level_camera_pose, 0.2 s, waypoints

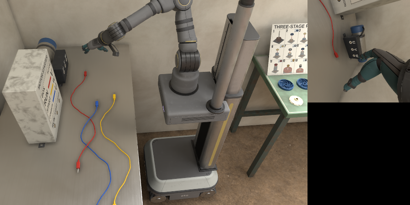R -248 780 1066, -7 82 57, -99 1 -12, 81, tips 13 -10 103, 18 89 104, 3 90 105. Base. Camera 943, 3 73 69, 100 -4 0
R438695516493582557401501488081t500500500i500500500m500500500 B500500500

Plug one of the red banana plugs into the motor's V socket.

R438695516494582557401501488081 B507486498
